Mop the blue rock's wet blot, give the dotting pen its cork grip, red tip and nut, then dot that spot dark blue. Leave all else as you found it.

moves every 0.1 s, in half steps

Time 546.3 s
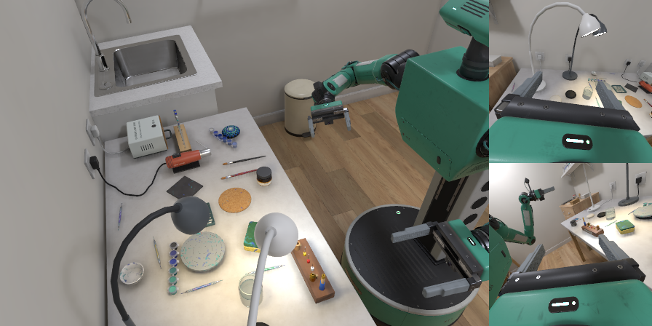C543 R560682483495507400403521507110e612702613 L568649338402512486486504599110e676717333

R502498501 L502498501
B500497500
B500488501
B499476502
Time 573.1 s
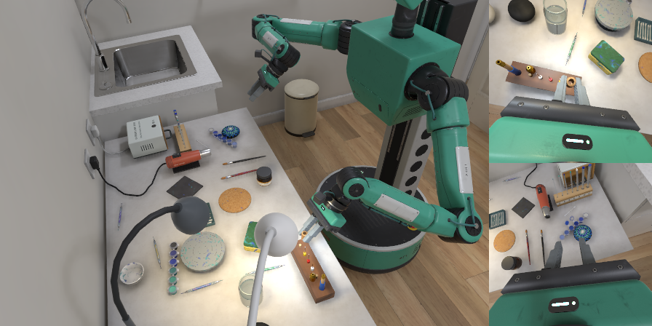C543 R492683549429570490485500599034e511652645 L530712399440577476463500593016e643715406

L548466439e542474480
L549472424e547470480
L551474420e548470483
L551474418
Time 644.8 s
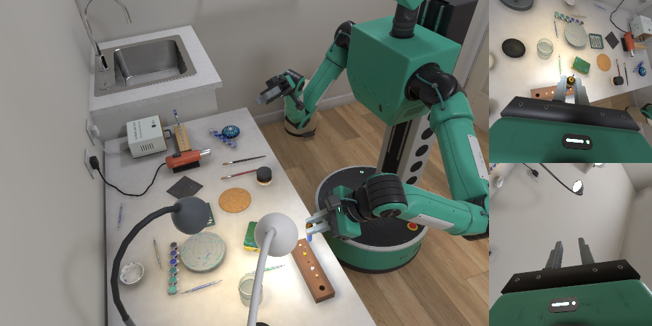C543 R504646485448478417571435472032e546734583 L529676379435573520503476597015e641685390

L528558436466498506500e557512505
L523568447473500505500
L516572461480500504500
L513568473485498504500
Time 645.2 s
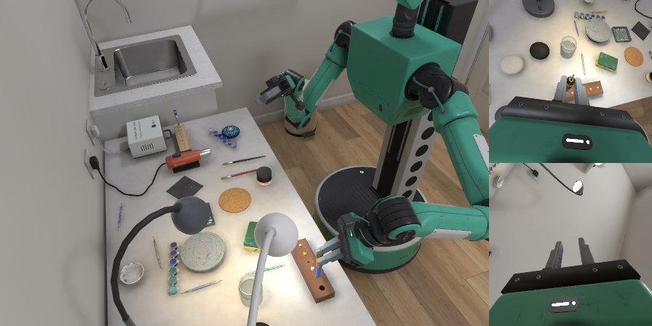C543 R504646485448478417571435472032e546734584 L534688367432573506503494600015e653688391

L509552485490498502500
L506534496
L502518501
hold
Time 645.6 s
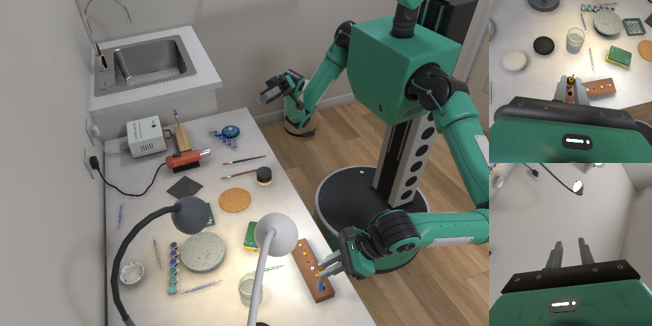C543 R504646485448478418571435472032e546734584 L535699364431572502502500600015e657690392

hold
hold
hold
hold
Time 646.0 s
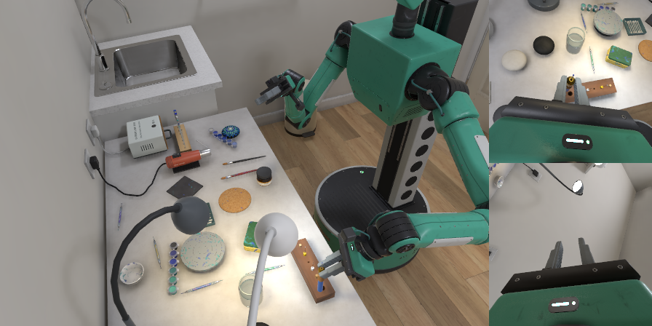C543 R504646485448478418571435472032e546734584 L535699364431572502502500600015e656690392

L500496504
L500494504
hold
hold
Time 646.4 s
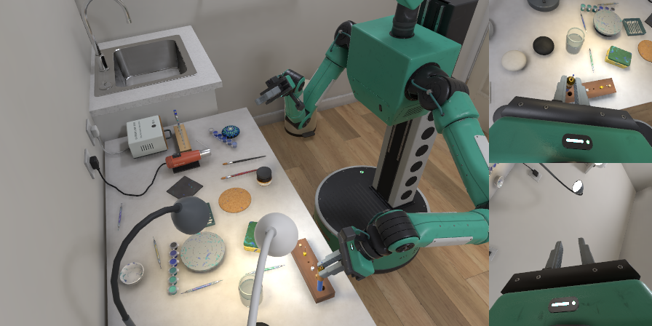C543 R504646485448478418571435472032e546734584 L535699365431572502502500600015e656690392

hold
L506500507
L509504513499500502500
L513508519
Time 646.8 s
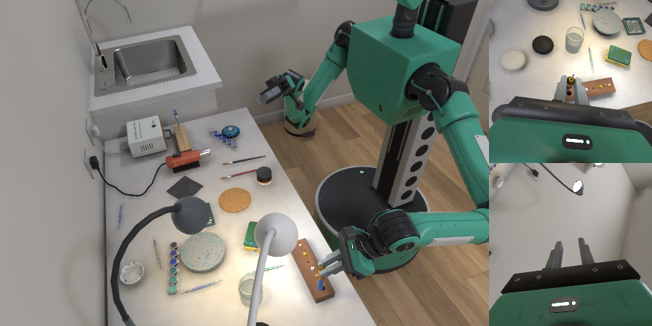C543 R504646485448478418571435472032e546734584 L536700365431572501502500600015e658690392

L517512521501500503500
L513514515
L507514508
L502514505
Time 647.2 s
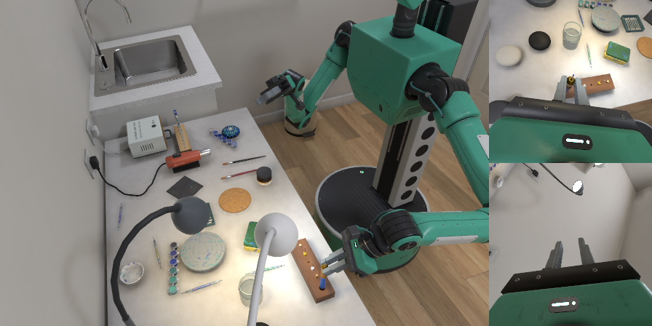C543 R504646485448478418571435472032e546734584 L538703368430571502502500600015e662690393

L501514503
L501510503
L503510504
hold
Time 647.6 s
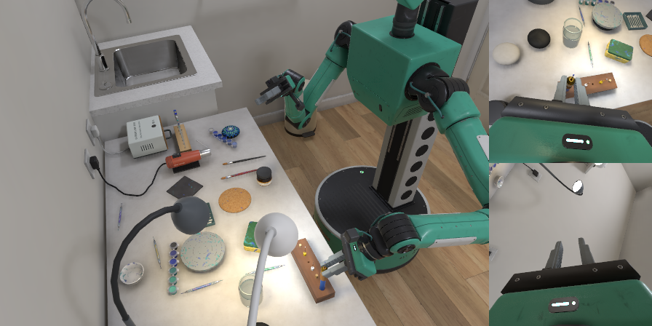C543 R504646485448478418571435472032e546734584 L538706368430571501502500600015e663691394

hold
hold
L501502503
L501508503
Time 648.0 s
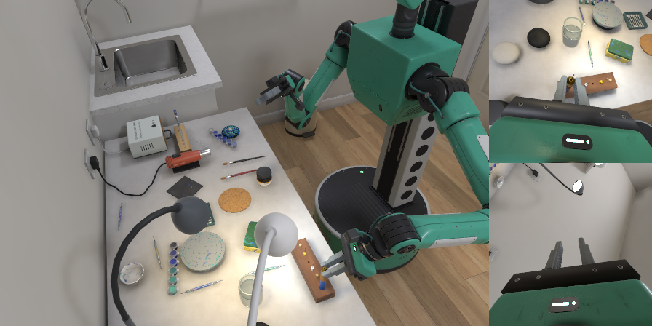C543 R504646485448478418571435472032e546734584 L538706368430571502502500600015e663691394

L501516503
L501520503
L501518503
L501512503
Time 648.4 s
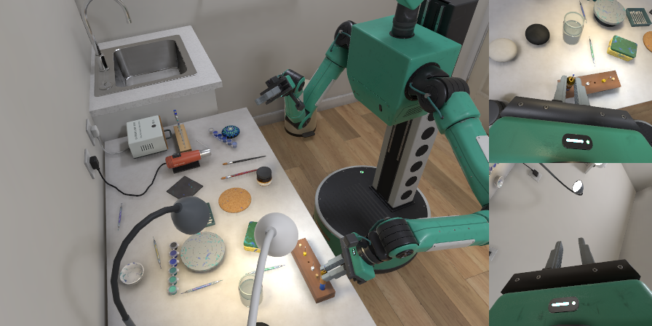C543 R504646485448478418571435472032e546734584 L538710368430571502502500600015e663693395

hold
L501504503500500500518
hold
hold
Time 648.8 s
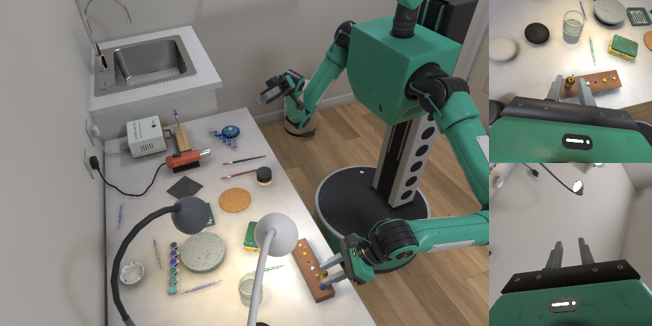C543 R504646485448478418571435472032e546734584 L538711368429571502502500600033e663694395

hold
L505494504
L512494503
L522492501e514500502
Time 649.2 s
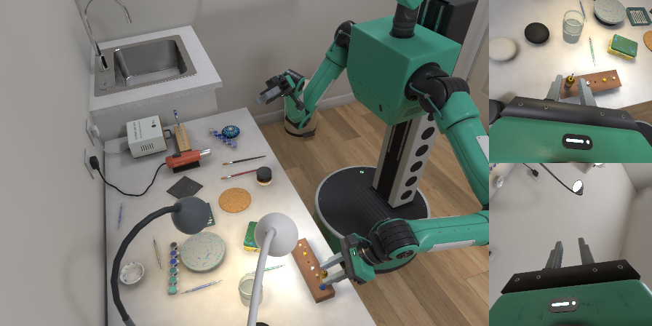C543 R504646485448478418571435472032e546734584 L539711368429571502502500600033e664693395

L537484502
L546474501
L545454503
L539438503
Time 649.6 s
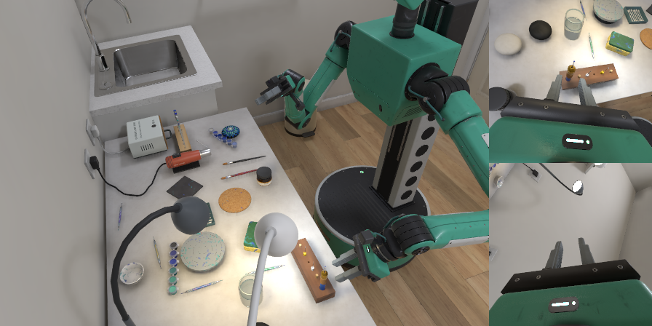C543 R504646485448478417571435472032e546734583 L547706368429571502502500600033e672689395

L531418504
L525410503
L519420502
L513444501500502500500
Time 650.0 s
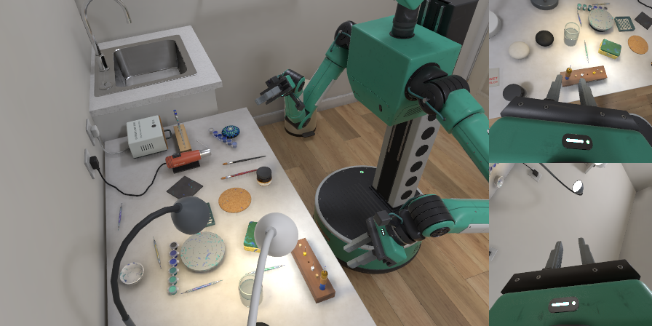C543 R504646485448478418571435472032e546734583 L552690368429571502502500600033e675682393

L508470502
hold
hold
hold
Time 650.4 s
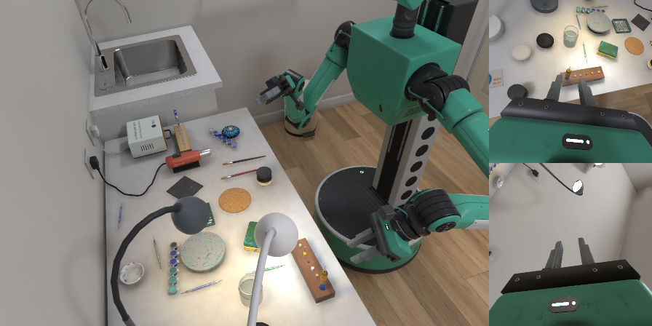C543 R504646485448478418571435472032e546734583 L553686368430571502503500600033e675681393

hold
hold
hold
hold
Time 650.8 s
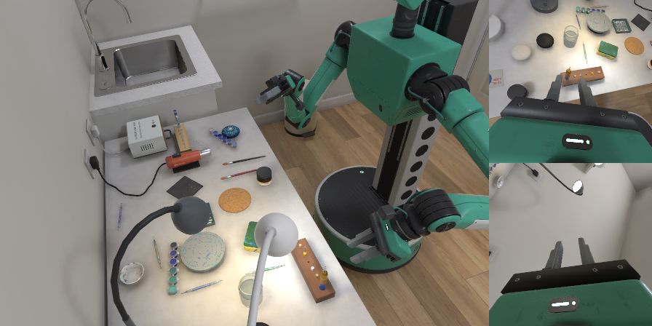C543 R504646485448478418571435472032e546734583 L553686368429571502503500600033e675681393

hold
hold
hold
hold
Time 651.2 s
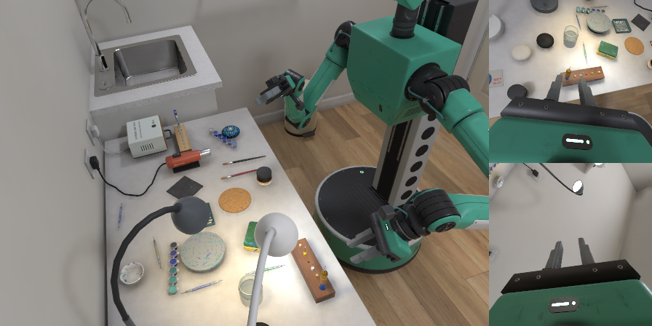C543 R504646485448478418571435472032e546734583 L553686368429571502503500600033e675681393

hold
hold
hold
hold
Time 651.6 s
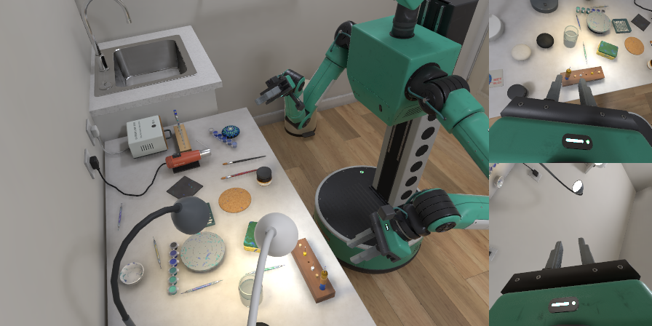C543 R504646485448478418571435472032e546734583 L553686368429571502503500600033e675681393

done
